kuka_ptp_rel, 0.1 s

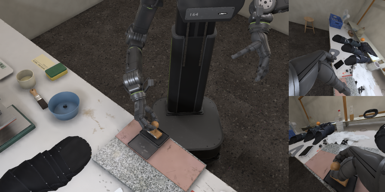R joints -17 16 9 112 42 -43 38, 460 -241 106, 37 69 -63, 86 -51 -5, 23, tips 12 22 104, 20 56 105, 5 59 105, -8 36 47, -18 35 42. L joints 121 38 -107 128 -120 68 -2, 508 37 448, 47 -71 -52, -61 -69 39, 81, tips 13 10 103, 18 -89 104, 3 -90 105, -11 -90 102, -24 -88 86. Torso joints 777. Camera 1204 -304 1108, -67 2 -74, 4 100 -1

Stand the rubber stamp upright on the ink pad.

R: PTP_REL {A1 0.01, A2 -0.05, A3 -0.11, A4 -0.26, A5 0.04, A6 0.25, A7 -0.17}
R: GRIP(7.9)
